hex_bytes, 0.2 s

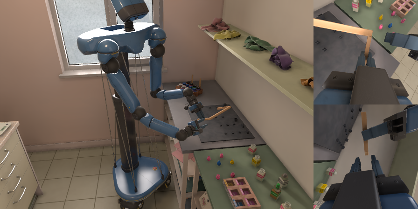R 310 908 1313, 76 2 65, -37 -80 46, 34. L 320 936 1398, 46 71 -53, -76 0 -65, 9. Base. Camera 1947, -1 50 87, 100 2 0

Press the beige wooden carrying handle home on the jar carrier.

8098178737DB7EF8F5A46800800800800800800FFF800800800
